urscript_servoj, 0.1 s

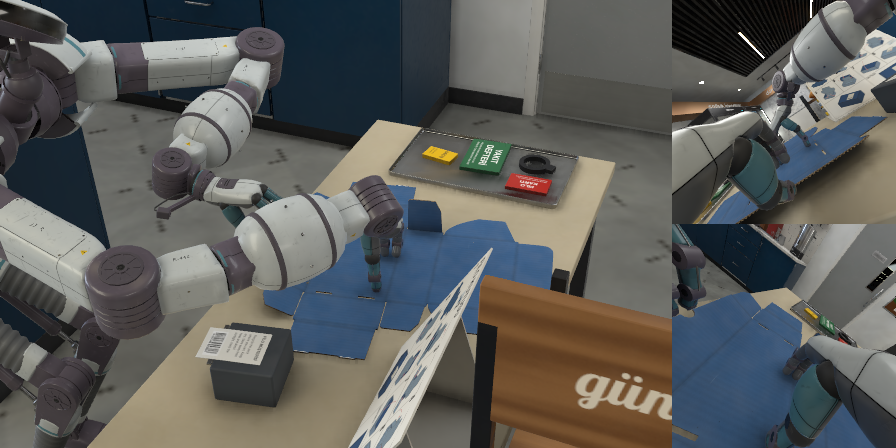R joints 118 27 -81 71 107 -65 -48, 871 -7 22, 2 1 -100, 8 100 1, 91, tips 19 2 153, 29 112 154, 5 114 154. L joints 120 37 -103 139 0 -96 99, 654 0 65, 61 -5 -79, -79 7 -61, 30, tips 21 -33 153, 30 -83 155, 6 -84 154. Torso joints 278. Base. Camera 1119 -1366 1084, -20 80 -57, 98 21 -4
servoj([2.0541, 0.4772, -1.4057, 1.2405, 1.8743, -1.1430, -0.8427]) # right
rq_move(61) # right
set_thumb([0.019, 0.002, 0.153]) # right
set_index([0.029, 0.112, 0.154]) # right
set_middle([0.005, 0.114, 0.154]) # right
servoj([2.0925, 0.6509, -1.7939, 2.4211, 0.0083, -1.6729, 1.7211]) # left
rq_move(190) # left
set_thumb([0.021, -0.033, 0.153]) # left
set_index([0.030, -0.083, 0.155]) # left
set_middle([0.006, -0.084, 0.154]) # left
set_torso([0.278])
set_base([0.000, 0.000, 0.0000])

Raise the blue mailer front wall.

servoj([2.0254, 0.4748, -1.4116, 1.2256, 1.8746, -1.1319, -0.8679]) # right
rq_move(66) # right
set_thumb([0.022, 0.004, 0.153]) # right
set_index([0.030, 0.112, 0.155]) # right
set_middle([0.006, 0.113, 0.154]) # right
servoj([2.0528, 0.6438, -1.8783, 2.3875, -0.1769, -1.6751, 1.7653]) # left
rq_move(191) # left
set_index([0.030, -0.084, 0.155]) # left
set_middle([0.005, -0.084, 0.154]) # left
set_base([0.000, 0.000, 0.0002])
